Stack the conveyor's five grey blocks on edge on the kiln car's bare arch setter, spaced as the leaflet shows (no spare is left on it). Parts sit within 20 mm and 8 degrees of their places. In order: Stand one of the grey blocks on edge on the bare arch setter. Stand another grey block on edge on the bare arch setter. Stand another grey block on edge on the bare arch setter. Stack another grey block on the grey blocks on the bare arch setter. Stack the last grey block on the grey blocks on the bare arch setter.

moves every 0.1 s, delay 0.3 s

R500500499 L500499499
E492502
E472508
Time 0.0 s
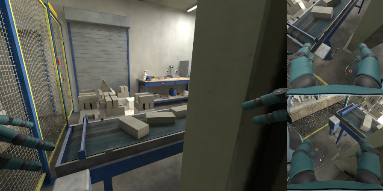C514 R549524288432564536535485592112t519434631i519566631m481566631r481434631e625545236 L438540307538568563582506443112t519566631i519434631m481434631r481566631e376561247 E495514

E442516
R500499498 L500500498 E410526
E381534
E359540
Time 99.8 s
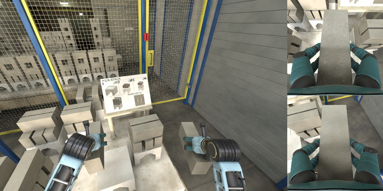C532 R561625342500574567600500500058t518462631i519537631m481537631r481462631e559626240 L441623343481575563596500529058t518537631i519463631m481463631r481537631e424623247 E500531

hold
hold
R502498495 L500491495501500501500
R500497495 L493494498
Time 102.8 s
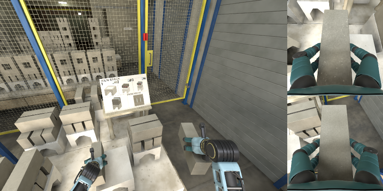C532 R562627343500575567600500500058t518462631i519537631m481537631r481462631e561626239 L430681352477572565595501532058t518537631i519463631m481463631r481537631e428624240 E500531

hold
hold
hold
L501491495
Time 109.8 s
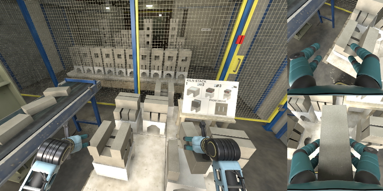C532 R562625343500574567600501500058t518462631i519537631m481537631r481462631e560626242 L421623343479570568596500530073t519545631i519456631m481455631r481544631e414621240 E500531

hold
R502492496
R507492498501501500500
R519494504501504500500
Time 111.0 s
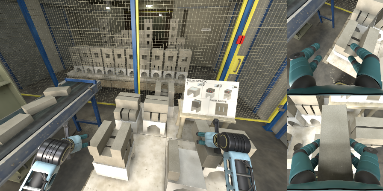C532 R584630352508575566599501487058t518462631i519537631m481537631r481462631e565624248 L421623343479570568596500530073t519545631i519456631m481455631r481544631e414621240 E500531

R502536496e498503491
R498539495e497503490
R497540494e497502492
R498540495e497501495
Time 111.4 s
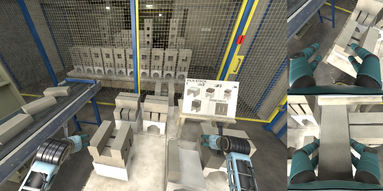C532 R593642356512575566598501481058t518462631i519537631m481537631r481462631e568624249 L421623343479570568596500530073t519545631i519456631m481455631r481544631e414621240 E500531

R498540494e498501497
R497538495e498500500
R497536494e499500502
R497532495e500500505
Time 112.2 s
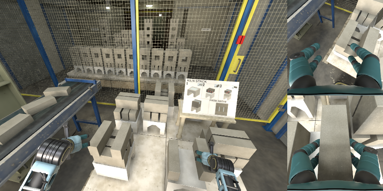C532 R593677356512575565598500481058t518462631i519537631m481537631r481462631e566625245 L421623343479570568596500530073t519545631i519456631m481455631r481544631e414621240 E500531

Re501499503
hold
hold
hold
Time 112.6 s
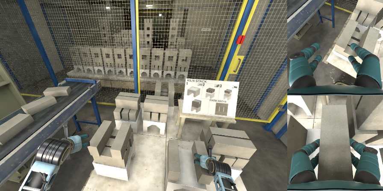C532 R593682356512575565598500481058t518462631i519537631m481537631r481462631e566625246 L421623343479570568596500530073t519545631i519456631m481455631r481544631e414621240 E500531

R498491496
R497493495
R496497494501501500500
R495501494
R496504494
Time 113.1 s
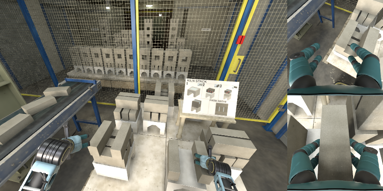C532 R593682356512575566598500481058t518462631i519537631m481537631r481462631e566625246 L421623343479570568596500530073t519545631i519456631m481455631r481544631e414621240 E500531

R497504495
R497504495
R498502496
R498498496
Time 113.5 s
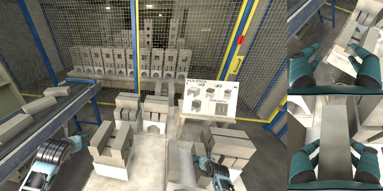C532 R592686355513574566598501480058t518462631i519537631m481537631r481462631e566625247 L421623343479570568596500530073t519545631i519456631m481455631r481544631e414621240 E500531

R498496496
hold
R499496496500500500500
hold
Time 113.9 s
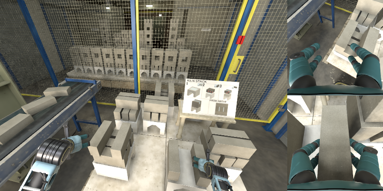C532 R592690355513574566598500480058t518462631i519537631m481537631r481462631e566624248 L421623343479570568596500530073t519545631i519456631m481455631r481544631e414621240 E500531

hold
R499500498500500500500t500520497i500469492m500469492r500531493
R499499498t500507500i500489499m500489499r500511499
R499497498t500499500i500501500m500501500r500499500
R499493498t500497500i500503500m500503500r500497500
R499485498t500495500i500504500m500504500r500495500
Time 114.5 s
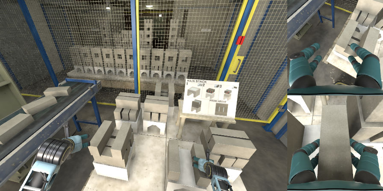C532 R593690356513574566598500480058t518462631i519537631m481537631r481462631e566624249 L421623344479570568596500530073t519545631i519456631m481455631r481544631e415621241 E500531

R499477497t500494500i500507500m500507500r500494500
R499464498t500496500i500505500m500505500r500496500
R500452499t500499500
R500440499m500501500e502502494
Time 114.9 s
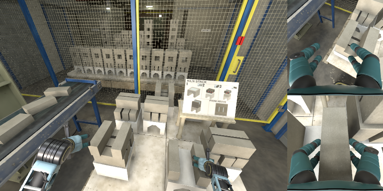C531 R593688356513574566598500480065t518458631i519540631m481540631r481459631e566624249 L421623344479570568596500530073t519545631i519456631m481455631r481544631e415621241 E500531

R500430499e503501498
R497423496500501500500e502500501
R492421492501502500500e498499503
R484425484502504500500
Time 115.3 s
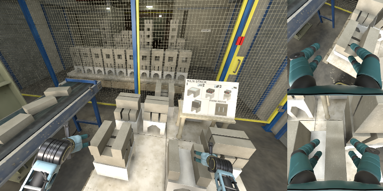C531 R593672356513574566598500480073t518455631i519545631m481545631r481455631e566625246 L421623344479570568596500530073t519545631i519456631m481455631r481544631e415621242 E500531

R476431477503505500500
R472439473503506499500
R472446473503507499500
R479462479
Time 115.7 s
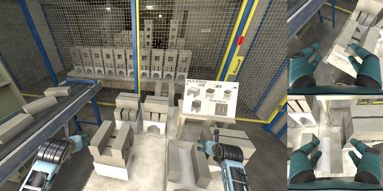C531 R590644354515573566598500478073t518455631i519545631m481545631r481455631e565626246 L421623344479570568596500530073t519545631i519456631m481455631r481544631e415621242 E500531

R488478487501503500500
R495491494
hold
hold
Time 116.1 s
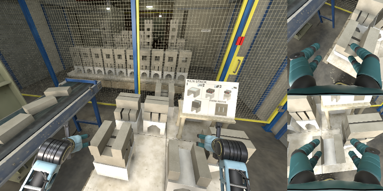C531 R581624345521570568596500471073t518455631i519545631m481545631r481455631e558626244 L421623344479570568596500530073t519545631i519456631m481455631r481544631e415621242 E500531

hold
hold
hold
R500500500
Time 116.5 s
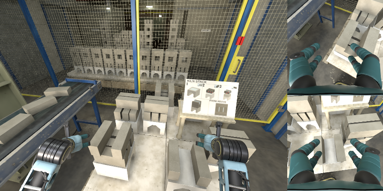C531 R580622344521570568595500470073t518455631i519545631m481545631r481455631e557626244 L421623344479570568596500530073t519545631i519456631m481455631r481544631e415621242 E500531

R499500501
R499500501
R499500500
hold
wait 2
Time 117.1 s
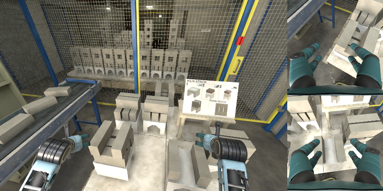C531 R579622344521570568595500470073t518455631i519545631m481545631r481455631e557626244 L421623344479570568596500530073t519545631i519456631m481455631r481544631e415621242 E500531

B500502499
B499506497
B497513493
B496520489
B495527486
B494533483
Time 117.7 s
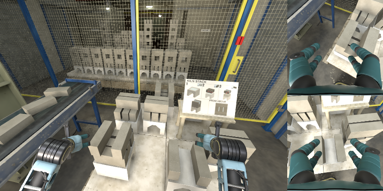C531 R579623344521570568595500470073t518455631i519545631m481545631r481455631e556626244 L421623344479570568596500530073t519545631i519456631m481455631r481544631e414621242 E500531

B493540479
B493545476
B492550473
B491554471
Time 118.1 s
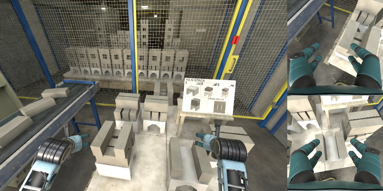C531 R579623344521570568595500470073t518455631i519545631m481545631r481455631e556626244 L421623344479570568596500530073t519545631i519456631m481455631r481544631e415621242 E500531

B490559469
B490562467
B489565465
B489566464
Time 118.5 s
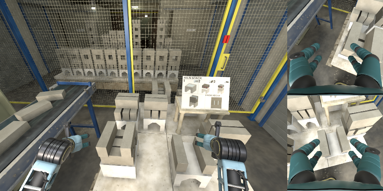C531 R579623344521570568595500470073t518455631i519545631m481545631r481455631e556626244 L421623344479570568596500530073t519545631i519456631m481455631r481544631e415621242 E500531

B489567464
B490568464
B489568464
B489567465
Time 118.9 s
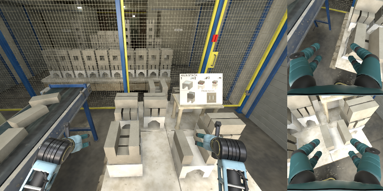C531 R579623344521570568595500470073t518455631i519545631m481545631r481455631e557626244 L421623344479570568596500530073t519545631i519456631m481455631r481544631e415621242 E500531

B489565466
B490563467
B491559468
B491555470
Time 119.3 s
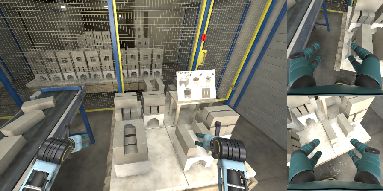C531 R579623344521570568595500470073t518455631i519545631m481545631r481455631e557626244 L421623344479570568596500530073t519545631i519456631m481455631r481544631e415621242 E500531

B491551472
B492547475
B493541479
B494535482
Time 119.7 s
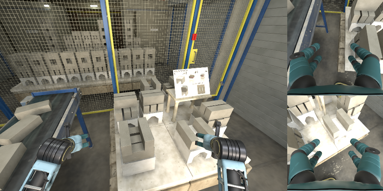C531 R579622345521570568595500470073t518455631i519545631m481545631r481455631e557626244 L421623344479570568596500530073t519545631i519456631m481455631r481544631e416621242 E500531

B495528485
B496521488
B497515492
B499508496
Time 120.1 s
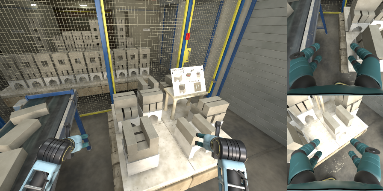C531 R579622344521570568595500470073t518455631i519545631m481545631r481455631e556626244 L422623344479570568596500530073t519545631i519456631m481455631r481544631e415621243 E500531

hold
hold
hold
hold
